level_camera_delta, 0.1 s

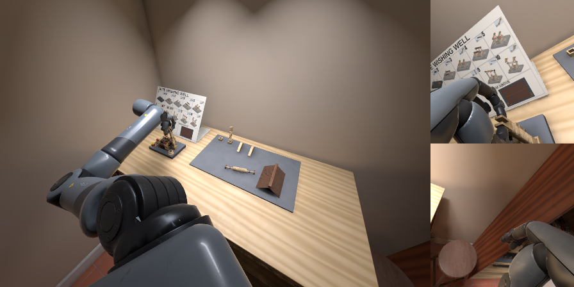R 562 260 -77, 0 100 0, 87 0 50, 96, tips 17 -13 122, 29 106 123, 6 107 125, -18 107 121. L -252 452 665, 2 100 7, -22 7 -97, 3, tips 17 -31 107, 25 -56 109, 6 -44 64, -13 -42 57. Base. Head 60 39. Camera 1399, 0 63 78, 100 0 0

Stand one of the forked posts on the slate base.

R500500500 L500502500500500500497t501493497i500507496m500501501r500500500 B500500500
